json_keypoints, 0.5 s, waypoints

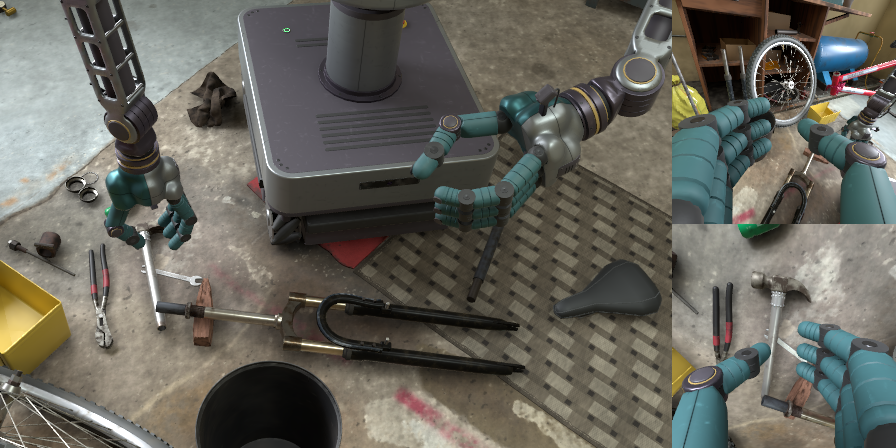R 286 -525 108, -1 0 -100, -27 96 0, 40, tips 0 -36 232, 37 33 234, 0 33 234, -37 33 234. L 658 -54 593, 21 -93 -30, -95 -26 15, 42, tips 0 37 232, 37 -34 234, 0 -33 234, -37 -34 234. Camera 1372 -421 1402, -62 18 -76, 20 98 7
{"right": {"points": [286.9, -525.2, 228.0, 294.3, -554.1, 107.9, 278.2, -495.9, 108.1], "thumb": [0.0, -35.9, 231.9], "index": [36.8, 33.1, 234.4], "middle": [0.0, 32.8, 234.4], "ring": [-36.8, 33.1, 234.3]}, "left": {"points": [633.1, 57.9, 628.4, 628.9, -62.0, 597.5, 687.6, -45.8, 588.2], "thumb": [0.0, 36.5, 232.0], "index": [36.8, -33.6, 234.2], "middle": [0.0, -33.5, 234.3], "ring": [-36.8, -33.7, 234.2]}}

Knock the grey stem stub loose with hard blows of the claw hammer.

{"right": {"points": [264.6, -542.2, 215.0, 268.5, -572.2, 95.1, 259.7, -512.4, 95.0], "thumb": [0.0, -36.1, 231.9], "index": [36.9, 33.0, 234.5], "middle": [0.0, 33.5, 234.6], "ring": [-36.9, 33.0, 234.4]}, "left": {"points": [576.7, 57.8, 671.4, 540.6, -60.5, 663.9, 601.9, -63.1, 661.1], "thumb": [0.0, 36.5, 232.1], "index": [36.9, -32.9, 234.9], "middle": [0.0, -32.8, 235.0], "ring": [-36.9, -33.7, 234.1]}}
